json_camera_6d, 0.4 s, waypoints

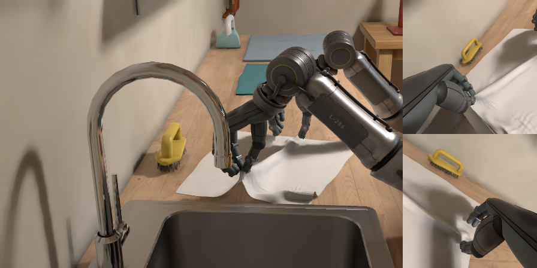R 228 -8 1402, 4 93 36, -90 -13 43, 48, tips 18 22 148, 25 89 149, 5 89 149, -15 90 145, -33 92 130. L 88 66 1113, 5 94 35, 81 17 -56, 0, tips 19 -52 146, 25 -67 148, 5 -69 148, -15 -65 145, -33 -67 130. Camera 527, -4 -94 -35
{"right": {"position": [0.228, -0.008, 1.402], "rotation": [-0.442, 0.335, -0.832, -0.896, -0.128, 0.425], "gripper": 0.048, "thumb": [0.018, 0.022, 0.148], "index": [0.025, 0.089, 0.149], "middle": [0.005, 0.089, 0.149], "ring": [-0.015, 0.090, 0.145], "little": [-0.033, 0.092, 0.130]}, "left": {"position": [0.088, 0.066, 1.113], "rotation": [0.578, -0.310, 0.755, 0.815, 0.166, -0.556], "gripper": 0.000, "thumb": [0.019, -0.052, 0.146], "index": [0.025, -0.067, 0.148], "middle": [0.005, -0.069, 0.148], "ring": [-0.015, -0.065, 0.145], "little": [-0.033, -0.067, 0.130]}}

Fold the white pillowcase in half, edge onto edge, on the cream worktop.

{"right": {"position": [0.228, -0.005, 1.402], "rotation": [-0.442, 0.335, -0.832, -0.896, -0.127, 0.425], "gripper": 0.048, "thumb": [0.018, 0.022, 0.148], "index": [0.025, 0.089, 0.150], "middle": [0.005, 0.089, 0.150], "ring": [-0.015, 0.090, 0.145], "little": [-0.033, 0.092, 0.130]}, "left": {"position": [0.088, 0.066, 1.113], "rotation": [0.578, -0.310, 0.755, 0.815, 0.166, -0.556], "gripper": 0.000, "thumb": [0.019, -0.055, 0.145], "index": [0.025, -0.064, 0.147], "middle": [0.005, -0.068, 0.148], "ring": [-0.015, -0.065, 0.145], "little": [-0.033, -0.068, 0.130]}}
